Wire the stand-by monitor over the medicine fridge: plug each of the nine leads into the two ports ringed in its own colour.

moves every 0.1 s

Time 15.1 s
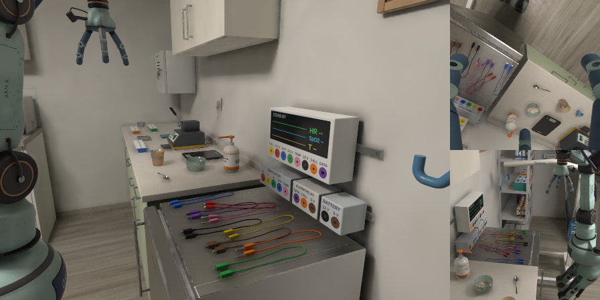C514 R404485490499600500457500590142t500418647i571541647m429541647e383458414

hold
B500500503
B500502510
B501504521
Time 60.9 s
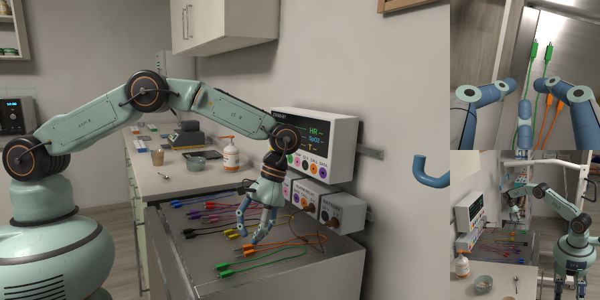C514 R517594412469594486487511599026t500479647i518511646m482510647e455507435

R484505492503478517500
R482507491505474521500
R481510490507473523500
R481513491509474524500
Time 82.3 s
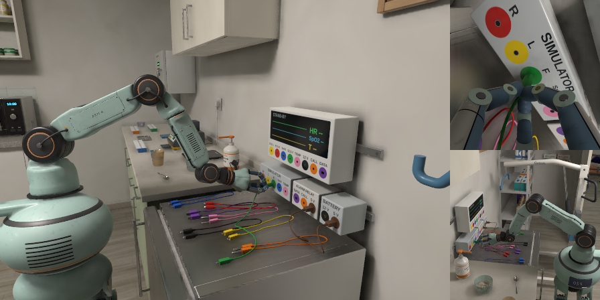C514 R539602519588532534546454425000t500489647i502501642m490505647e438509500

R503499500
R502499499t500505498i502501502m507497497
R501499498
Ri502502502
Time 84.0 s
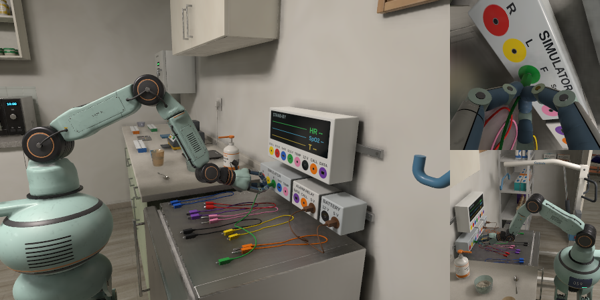C514 R539601518588532535547454425000t500489647i502501641m490506648e438509500

R511500504t500504498i504502503m506496497
Rt500506498i502502503m507496496
R510500504t500507497i501501502m509495495
hold
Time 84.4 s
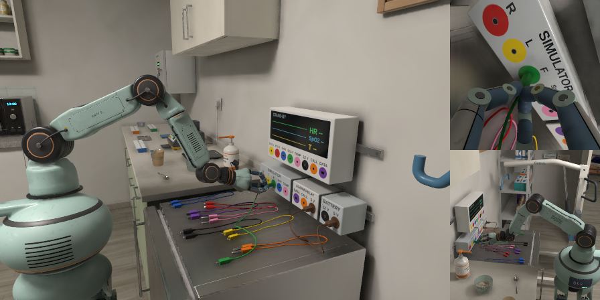C514 R540601518588532535547454425000t500489647i501500641m491505647e438509500

hold
hold
R505500502
R500500500t500505498m507497497
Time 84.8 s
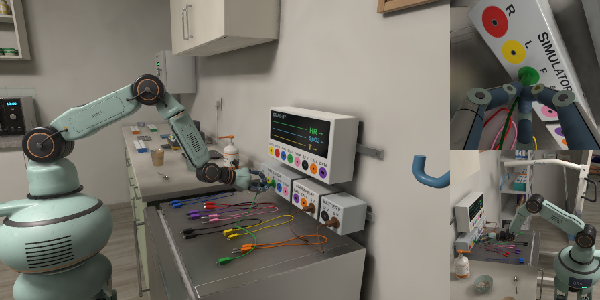C514 R540601518588532535547454425000t500489647i501500642m491505647e438509500

R500501499t500502499i499500500m502499499
Rt500498500i501500499m499500500
Rt500496500i503501499m496501500
Rt500495500i505502500m495502500
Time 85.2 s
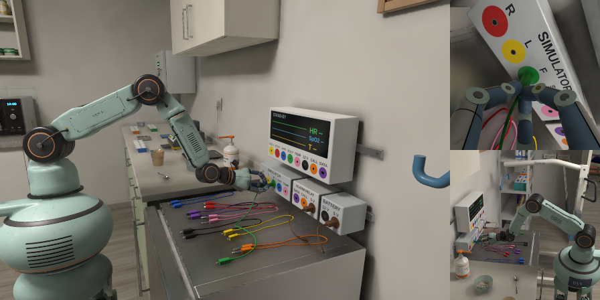C514 R540601518588532535546453425003t500486647i503501641m489506647e438509500

Rt500492500i510506503m491504500
R500500500t500492500i511507505m494504500
Rt500497500i513509506
Ri511507505m499501500
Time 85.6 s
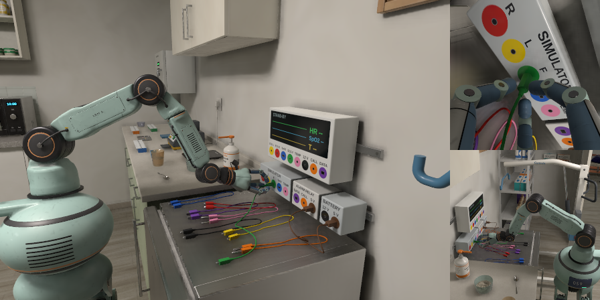C514 R540601518588532535546453425022t500479647i514508646m483510647e438509500

Ri505503502
R499500500i501501500
R494503500
R491506499
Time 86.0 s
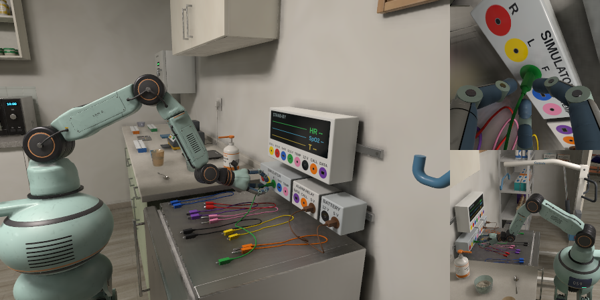C514 R538602518588532534546453425024t500480647i517510646m483510647e438508500

R493505499
hold
hold
Rt500506500i496498501m505497500
hold
